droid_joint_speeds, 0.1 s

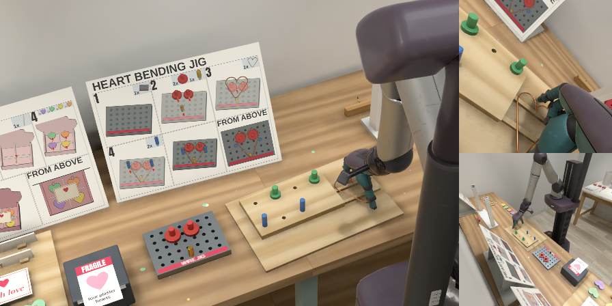R joints -12 44 -10 122 -18 -24 10, 504 42 26, 3 -9 -100, 97 25 0, 71, tips 15 -12 123, 15 104 124, 6 43 74, -10 40 66, -21 39 59. Torso joints 662. Camera -531 434 1197, 72 -7 -69, -17 -98 -8

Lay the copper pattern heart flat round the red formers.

[-0.02, 0.00, -0.01, 0.00, 0.04, 0.03, 0.01, 0.26, 0.000, 0.000, 0.000, 0.000, 0.000, 0.000, 0.000, 0.000, 0.000, 0.000, 0.000, 0.000, 0.000, 0.000, 0.000, 0.000]
